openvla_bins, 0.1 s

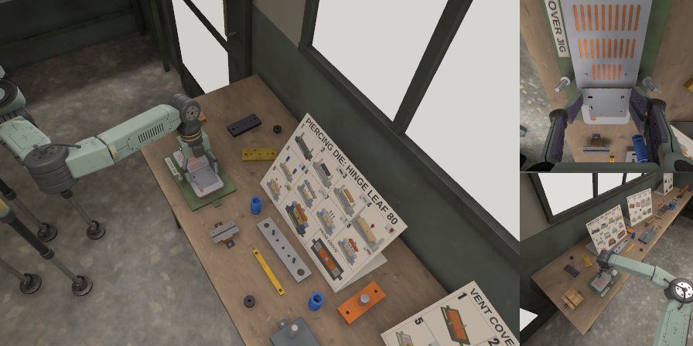R -190 -5 1236, 8 71 70, 86 -41 31, 75. Base. Camera 1892, 3 -57 -82

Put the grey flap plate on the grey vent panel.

128 128 128 127 127 129 192 128 128 128
